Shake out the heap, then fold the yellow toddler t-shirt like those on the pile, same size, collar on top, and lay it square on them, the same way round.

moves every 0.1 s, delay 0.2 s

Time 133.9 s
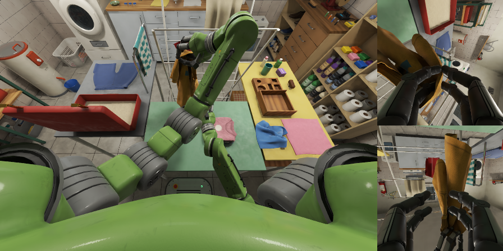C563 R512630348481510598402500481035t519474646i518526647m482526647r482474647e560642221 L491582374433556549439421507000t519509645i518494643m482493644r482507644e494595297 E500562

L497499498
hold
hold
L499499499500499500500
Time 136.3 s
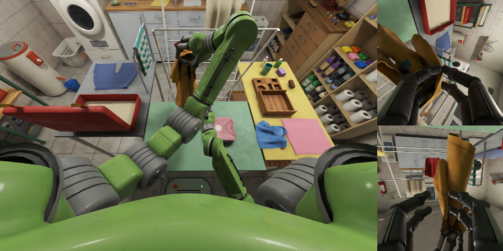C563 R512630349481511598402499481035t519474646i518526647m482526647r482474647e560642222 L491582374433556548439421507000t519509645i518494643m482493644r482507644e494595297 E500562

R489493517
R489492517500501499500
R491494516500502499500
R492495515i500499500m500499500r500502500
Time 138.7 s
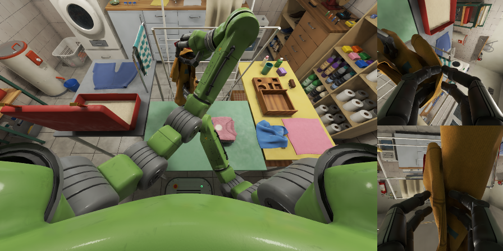C563 R503626374485511598401500484034t519474646i518525647m482525647r482475647e545645247 L491581373433556548439421507000t519509645i518494643m482493644r482507644e494594297 E500562

hold
hold
hold
hold
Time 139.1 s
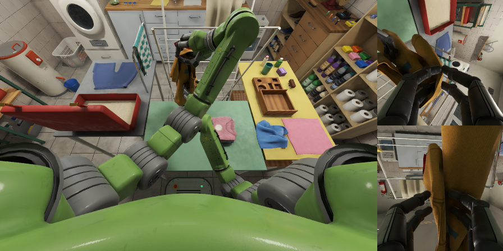C563 R503626374485511598401500484034t519474646i518525647m482525647r482475647e545645247 L491581373433556548439421507000t519509645i518494643m482493644r482507644e494594297 E500562

hold
hold
hold
hold
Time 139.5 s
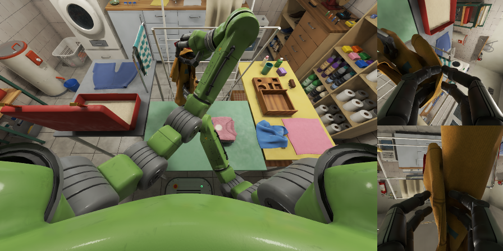C563 R503626374485511598401500484034t519474646i518525647m482525647r482475647e545645247 L491581373433556548439421507000t519509645i518494643m482493644r482507644e494594297 E500562

hold
hold
hold
hold
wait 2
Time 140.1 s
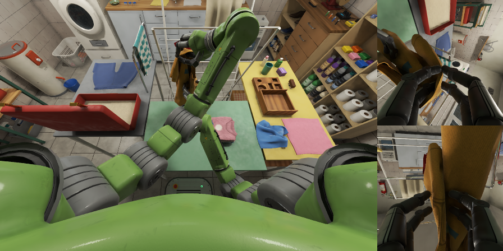C563 R503626374485511598401500484034t519474646i518525647m482525647r482475647e545645247 L491581373433556548439421507000t519509645i518494643m482493644r482507644e494594297 E500562

hold
Rt500503500i500498500m500497500r500502500
R500499500t500503499i500494498m500494498r500506498
Rt500511496i500483494m500482494r500518494
R499499500t500503500i500497500m500497500r500503500
R499499501t500504500i500494499m500494499r500506499
R499498502t500511496i500485494m500485494r500515494
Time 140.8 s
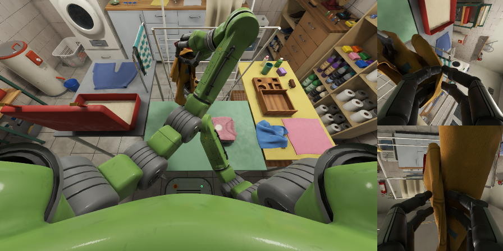C563 R504625375485511598401500484022t519479645i518518644m482518645r482482645e545645248 L491581373433556548439421507000t519509645i518494643m482493644r482507644e494594297 E500562

R499498503t500518493i500476489m500476489r500524489
R499499503t500512496i500484494m500484494r500516494
R499499504t500504500i500495499m500492498r500508498
R499499504t500502501i500498501m500495500r500504500
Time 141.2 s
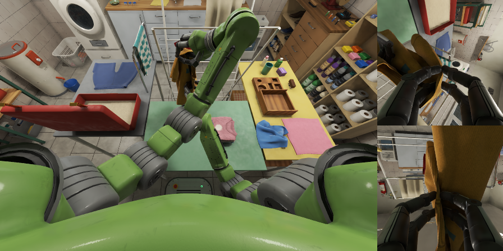C563 R503625376484511598401500484000t519489642i518506641m482508642r482492642e545645249 L491581373433556548439421507000t519509645i518494643m482493644r482507644e494594297 E500562

R499499502t500500501i500500501m500498500r500502500
R499499500i500501502m500499501r500501501
Rt500499501i500502502m500500501r500500501
Ri500503502m500501501r500499501
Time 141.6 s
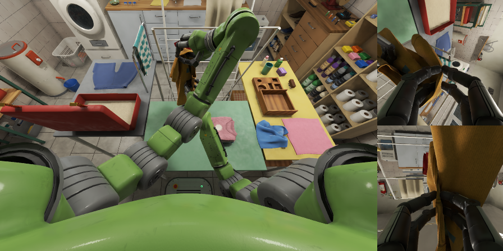C563 R503625378485511598401500484001t519489644i518507643m482508644r482492644e544645250 L491581373433556548439421507000t519509645i518494643m482493644r482507644e494594297 E500562

hold
hold
Rt500499501i500502501m500501501r500499501
Rm500502501r500498501
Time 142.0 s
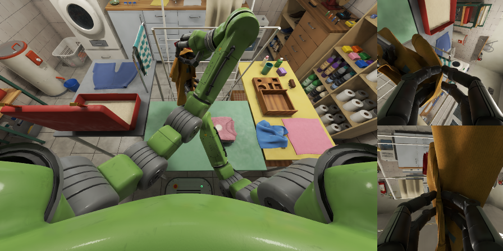C563 R503625378485511598401500484005t519488645i518509645m482509645r482491645e544645250 L491581373433556548439421507000t519509645i518494643m482493644r482507644e494594297 E500562

hold
hold
Ri500501500
Rt500498500i500503500m500503500r500497500
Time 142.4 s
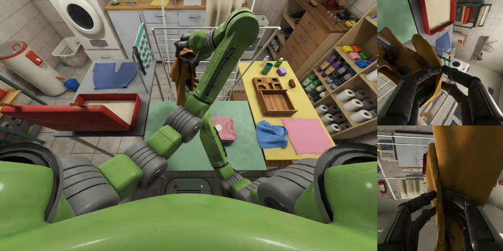C563 R503625378485511598401500484008t519487646i518511646m482511646r482489646e544645250 L491581373433556548439421507000t519509645i518494643m482493644r482507644e494594297 E500562

Rt500497500i500505500m500505500r500495500
hold
Rm500503501r500497501
Rt500501501i500500501m500500501r500500501
Rt500503499i500495499m500496499r500504499
Rt500508497i500489496m500489496r500511496
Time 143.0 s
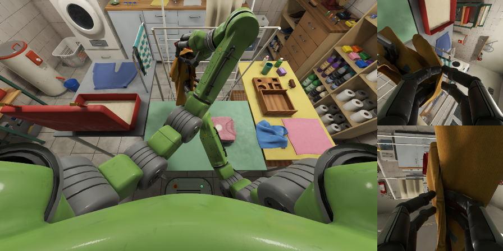C563 R503625378485511598401500484015t519484646i518516646m482516647r482484647e544645250 L491581373433556548439421507000t519509645i518494643m482493644r482507644e494594297 E500562

Rt500509496i500487495m500487495r500513495
Ri500491497
Rt500507498i500490497m500489496r500511496
Rt500508497i500489495m500488495r500512495
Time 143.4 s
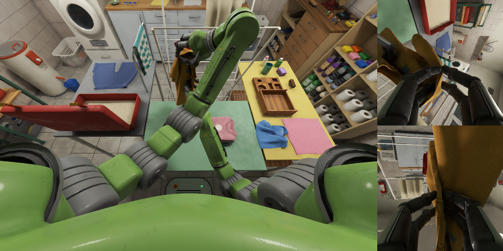C563 R503625378485511598401500484001t519491644i518507644m482508644r482492644e544645250 L491581373433556548439421507000t519509645i518494643m482493644r482507644e494594297 E500562

Rt500514493i500481489m500479489r500521489
Rt500516492i500478488m500477487r500524487
Rt500521489i500472483m500471482r500529482
Rt500521488i500471482m500470481r500530481
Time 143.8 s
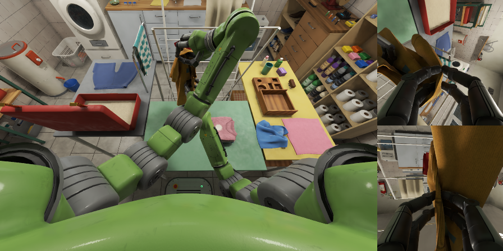C563 R503625378485511598401500484000t519491645i518507644m482508644r482492644e544645250 L491581373433556548439421507000t519509645i518494643m482493644r482507644e494594297 E500562

Rt500521488
hold
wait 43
L498500498500501500500
R500499498501500498500 L494501498500505500500
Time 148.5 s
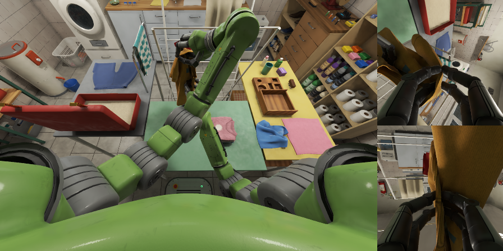C563 R503625378485511598401500484000t519492645i518507644m482508644r482492644e544645250 L491581373433556548439421507000t519509645i518494643m482493644r482507644e494594297 E500562

R500499497501500495500 L490503497501509500500
R500500497501499494500 L488504496501511500500
R500499497501499494500 L487504496500511500500
R500499497501499494500 L488504496500511500500
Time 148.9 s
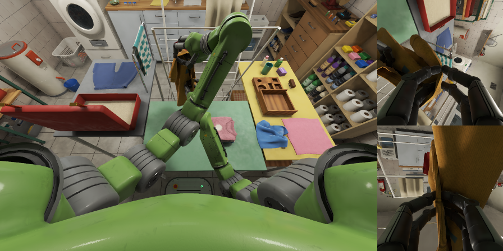C563 R503625377485510598401505484000t519492645i518507644m482508644r482492644e544645250 L488582373437556555440421512000t519509645i518494643m482493644r482507644e492598295 E500562

R500499497501499493500 L489505496500511500500
R501499497500500492500 L488504496500511500500
R501498496499500490500 L488504496500511500500
R500496496498499489500 L489504496500511500500
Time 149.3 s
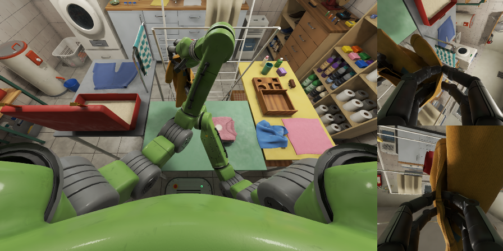C563 R504625377484511598403515483000t519492645i518507644m482508644r482492644e545645249 L484584372448556564443421523000t519509645i518494643m482493644r482507644e487606292 E500562

R500494496498499489500 L488504496500510500500
R500493496498499490500 L488503496500511500500
R500493496498499490500 L489503496500511500500
R501492496498499489500 L489503495500511500500
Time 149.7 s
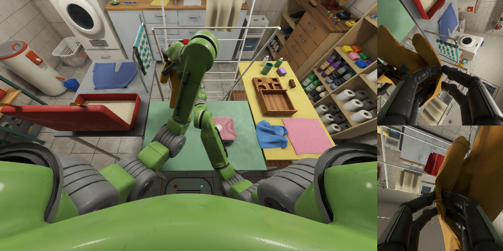C563 R505623375485516598407531481000t519492645i518507644m482508644r482492644e544644250 L479586371461556573448421533000t519509645i518494643m482493644r482507644e479614289 E500562

R501491495498499489500 L489502495500511500500
R500490495498499489500 L489502495500511500500
R500490495498499489500 L489502496500511500500
R500489495498499490500 L489502496500509501500
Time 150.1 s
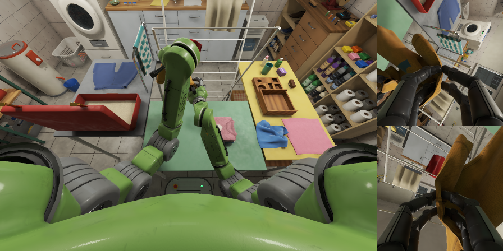C563 R505621374487521597413544479000t519492645i518507644m482508644r482492644e544644252 L475587370472556578454421540000t519509645i518494643m482493644r482507644e474618287 E500562

R500489495498499490500 L490502495499506502500
R501490495498499489500 L491502495499505503500
R501490495499499489500 L491501495499505503500
R501490494498497489500 L490501495499505503500
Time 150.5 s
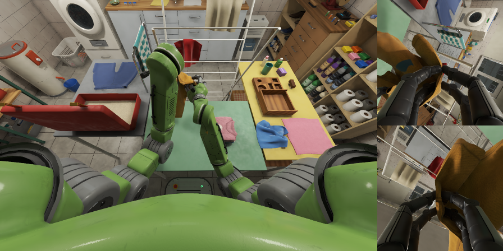C563 R506616372489526596422558475000t519492645i518507644m482508644r482492644e542642255 L471589369481556581462420547000t519509645i518494643m482493644r482507644e468621285 E500562

R501489494496496489500 L490501495499505503500
R501489494495496488500 L490502494499505503500
R500489494496496488500 L491502494500505503500
R500489493496496489500 L491501494500505503500
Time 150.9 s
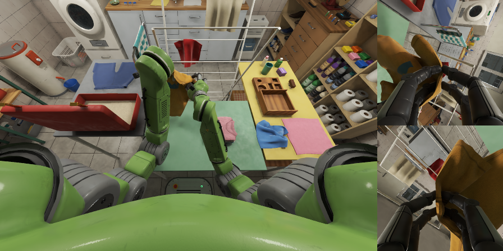C563 R506612370489532594433568470000t519492645i518507644m482508644r482492644e541641257 L467590367484557581468420550000t519509645i518494643m482493644r482507644e465622284 E500562

R501489493496496489500 L491501494499505503500
R501488493496496488500 L491501494499505503500
R501488493495496488500 L491501494499506503500
R500488492495496488500 L490500493499505503500
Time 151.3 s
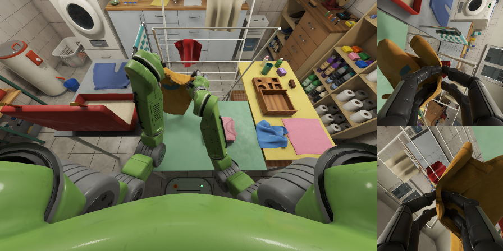C563 R506608367490539591448576462000t519492645i518507644m482508644r482492644e539638261 L463591365488557582476419553000t519509645i518494643m482493644r482507644e461624282 E500562

R500487492496496488500t499521488 L491501493499505503500
R500487492496496488500 L491501493499505503500r500470481
R500487492496496488500 L491500493500505503500m500529482
R501486492496496489500 L492500493499505503500
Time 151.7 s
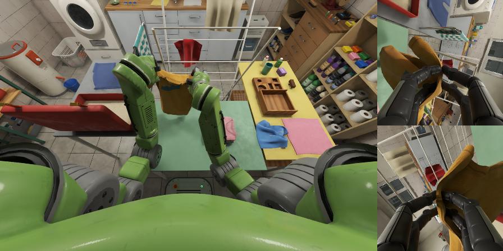C563 R506603364492547588465581454000t519492645i518507644m482508644r482493644e535634266 L459591363492557582484419556000t519509645i518494643m482493644r482507644e458625280 E500562

R501486491495496489500 L492500492499505503500
R501486491495496488500 L492500492499506503500
R500486491496496488500 L491500492499506503500
R500485491496496488500 L491500492499505503500
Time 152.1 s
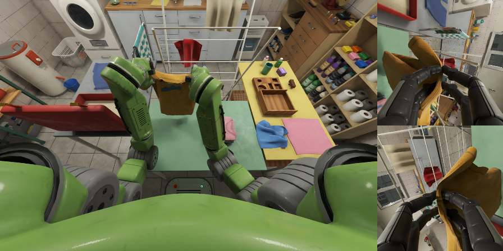C563 R507598361495553584482583447000t519492645i518507644m482508644r482493644e532629270 L455592360496558581492419558000t519509645i518494643m482493644r482507644e454625278 E500562

R500486491496496489500 L492500493500504503500
R501491493 L496499495500503502500
R501496497499499498500
L501499499
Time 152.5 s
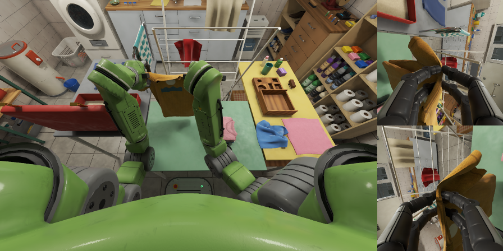C563 R507592357500558581499581442000t519492645i518507644m482508644r482493644e529622273 L452592357500559581500419559000t519509645i518494643m482493644r482507644e451626276 E500562

hold
R501500499
hold
R501500498
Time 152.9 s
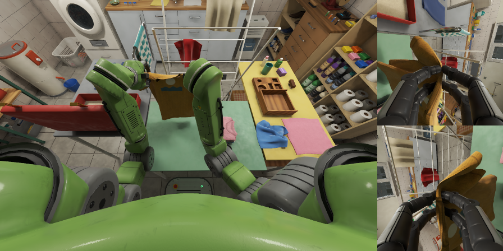C563 R507592357500559581500581441000t519492645i518507644m482508644r482493644e529621273 L452592357500559581500419559000t519509645i518494643m482493644r482507644e451626276 E500562

R502500498 L501499499
L502500499
hold
hold
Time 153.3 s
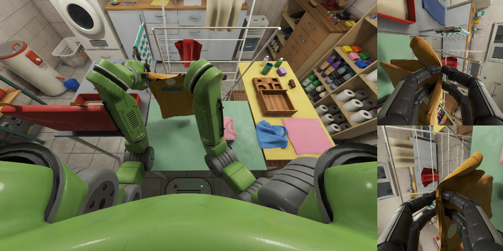C563 R507592357500559581500581441000t519492645i518507644m482508644r482493644e529621273 L452592357500559581500419559000t519509645i518494643m482493644r482507644e451625276 E500562

hold
hold
hold
hold
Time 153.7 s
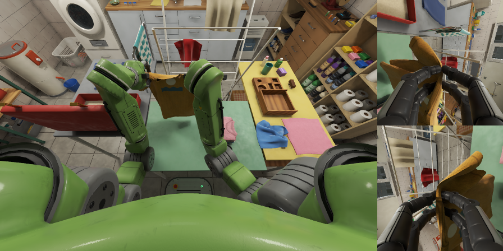C563 R507592357500559581500581441000t519492645i518507644m482508644r482493644e529621273 L452592357500559581500419559000t519509645i518494643m482493644r482507645e451626276 E500562

hold
hold
hold
hold
hold
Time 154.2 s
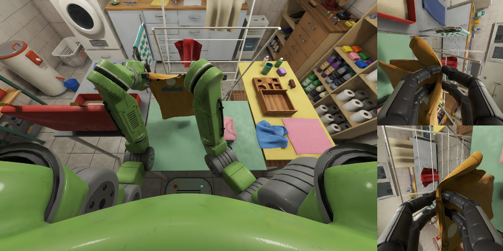C563 R507592357500559581500581441000t519492645i518507644m482508644r482493644e529621273 L452592357500559581500419559000t519509645i518494643m482493644r482507645e451626276 E500562

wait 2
R497487504502500500500 L496487503502500500500
R494475509504500500500 L491474508504500500500
R492468513505500500500 L488468513505500500500
R493469514505500499500 L489469514505500500500
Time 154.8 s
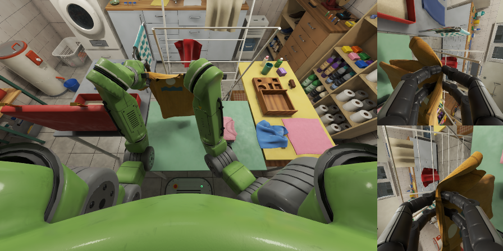C563 R506588359500557582500582443000t519492645i518507644m482508644r482493644e527618276 L451588359500557582500418557000t519509645i518494643m482493644r482507645e450623280 E500562

R496479508 L493480509
R499499499501500500500 L498499500
R501539488497500501500 L501538488497500500500
R502570481494500501500 L502569480494500500500
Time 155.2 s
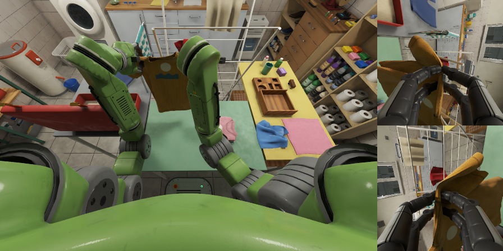C563 R504579363500553584500584447000t519492645i518507644m482508644r482493644e524613280 L447579364500554584500416554000t519509645i518494643m482493644r482507645e449618286 E500562

R502553485495500500500 L502552484495500500500
R501512496499500500500 L501511496499500500500
R500462512503500500500 L500463512503500500500
R500430522506500500500 L500431522506500500500
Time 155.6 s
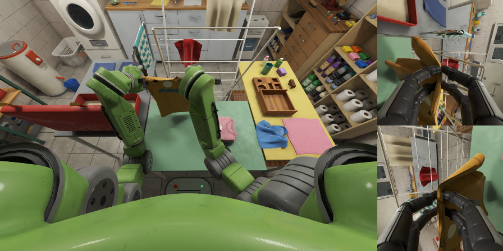C563 R504599359500558581500581442000t519492645i518507644m482508644r482493644e529625271 L447599359500558581500419558000t519509645i518494643m482493644r482507645e448630274 E500562

R500446516505500500500 L500446516
R501486502501500500500 L500485503
R501537485497500500500 L501536485497500500500
R501568474494500500500 L501568474494500500500
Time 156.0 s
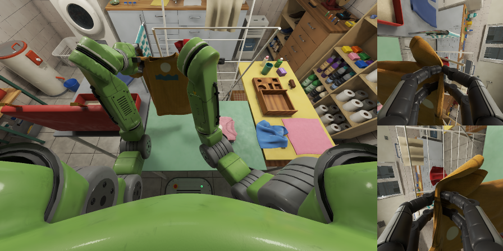C563 R504579365500553584500584447000t519492645i518507644m482508644r482493644e524613280 L447579365500554584500416554000t519509645i518495643m482493644r482507645e448618286 E500562

R502552480 L501552479
R501512494 L501512494
R500463513503500500500 L501463513503500500500
R500431524506500500500 L500431524506500500500
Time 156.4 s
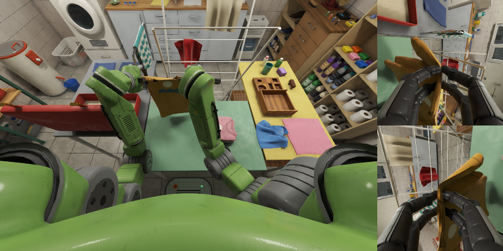C563 R504599359500558582500582442000t519492645i518507644m482508644r482493644e529625272 L447598359500558582500418558000t519509645i518494643m482493644r482507645e448630274 E500562

R501446517505500500500 L500446517
R501486502501500500500 L500486502
R501536484497500500500 L501536484497500500500t500479488
R501568473494500500500 L501568474494500501500
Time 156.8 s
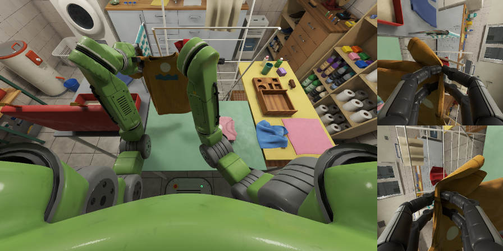C563 R504579365500553585500585447000t519492645i518507644m482508644r482493644e524613280 L447579365500554584500416554000t519509645i518495643m482493644r482507645e448618285 E500562

R501553480 L502551479
R501515496 L501514495499500500500
R501477518501500500500 L500477518501500500500
R500456532502500500500 L500457533502500500500
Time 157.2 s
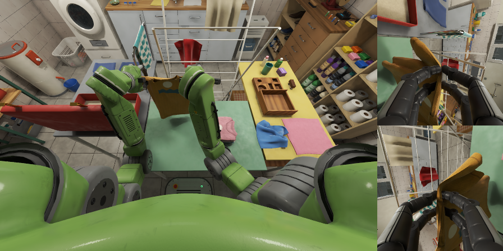C563 R504599359500558582500582442000t519492645i518507644m482508644r482493644e529625271 L447598359500558581500419558000t519509645i518495643m482493644r482507645e449630273 E500562

R500465524502500500500 L500465524
R501486508 L501486507501500500500
hold
hold
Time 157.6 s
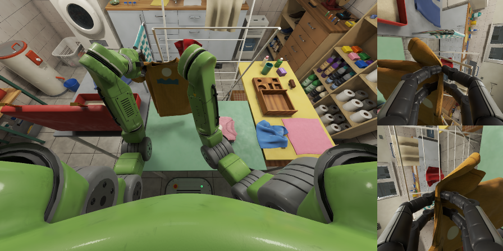C563 R504587367500556583500583444000t519492645i518507644m482508644r482493644e525616280 L447587367500557582500418557000t519509645i518495643m482493644r482507645e448621284 E500562

hold
L500500500
hold
hold
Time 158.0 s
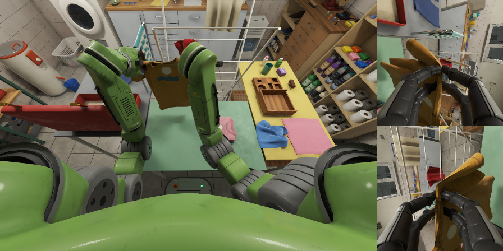C563 R504586367500556583500583444000t519492645i518507644m482508644r482493644e525616281 L447585367500556583500417556000t519509645i518495643m482493644r482507645e448621286 E500562

R500500500 L501500500
R500499499 L501499500
R501499499 L501499499
hold
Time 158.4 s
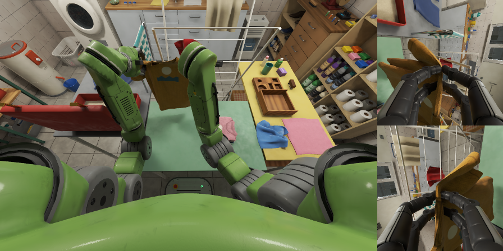C563 R504586367500556583500583444000t519492645i518507644m482508644r482493644e525616280 L447586367500556583500417556000t519509645i518495643m482493644r482507645e448621285 E500562

hold
hold
hold
hold
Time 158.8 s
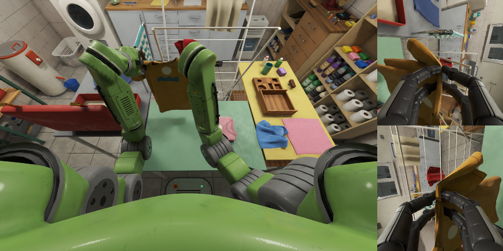C563 R504586368500556583500583444000t519492645i518507644m482508644r482493644e525616281 L447586368500556583500417556000t519509645i518495643m482493644r482507645e448621285 E500562

hold
hold
hold
hold
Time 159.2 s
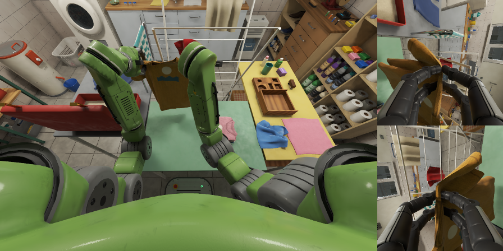C563 R504586368500556583500583444000t519492645i518507644m482508644r482493644e525616281 L447586368500556583500417556000t519509645i518495643m482493644r482507645e448621285 E500562

hold
hold
hold
hold
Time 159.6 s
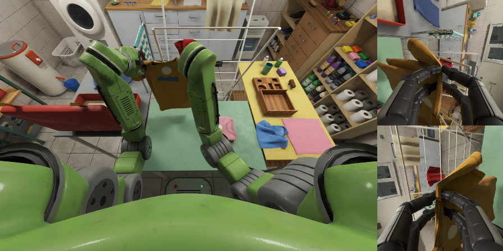C563 R504586368500556583500583444000t519492645i518507644m482508644r482493644e525616281 L447586368500556583500417556000t519509645i518495643m482493644r482507645e448621285 E500562

hold
R500500511499500500500 L500500511
R501501523 L501500523499500500500
R501502528499500500500 L501502528
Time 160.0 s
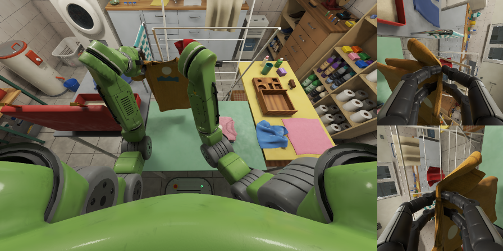C563 R504586368500556583500583444000t519492645i518507644m482508644r482493644e525616281 L447586368500556583500417556000t519509645i518495643m482493644r482507645e448621285 E500562

R501503527499500500500 L501504527499500500500
R501504523499500500500 L501504523499500500500
R501504519499500500500 L501504519499500500500
R501505517499500500500 L501505516499500500500
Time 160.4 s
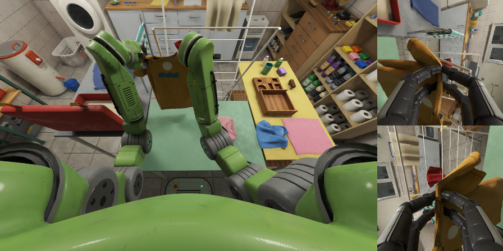C563 R504588380500558581500581442000t519492645i518507644m482508644r482493644e525613289 L447588380500558581500419558000t519509645i518495643m482493644r482507645e448618292 E500562

R501506515499500500500 L501506515499500500500
R501508513 L501508513
R501509511499499500500 L501508511499500500500
R501508507 L501509507
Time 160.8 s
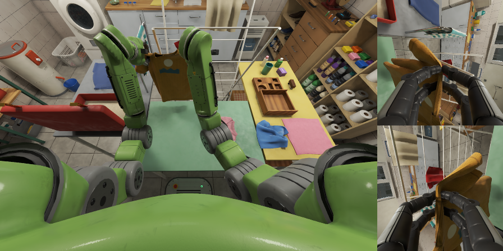C563 R504591388501560580500580440000t519492645i518507644m482508644r482493644e525612293 L447591389500560580500420560000t519509645i518494643m482493644r482507645e449617296 E500562

R501509503499500501500 L501508503499500500500
R501511500498500500500 L500510500498500500500
R501512498498500500500 L500512498498500500500
R501514498498500500500 L501515498498500500500
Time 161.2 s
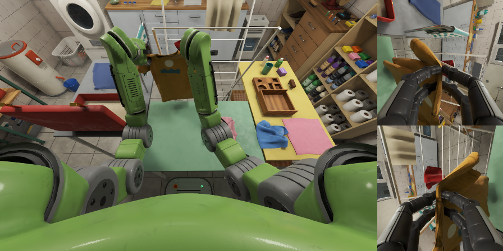C563 R504594391500561579500579439000t519492645i518507644m482508644r482493644e525612293 L447594391500562579500421562000t519509645i518494643m482493644r482507645e449618296 E500562

R501517499498500500500 L501516499498500500500
R501518499498500500500 L501518499498500500500
R501518499498500500500 L500518498498500500500
R501517495497500500500 L500517495497500500500
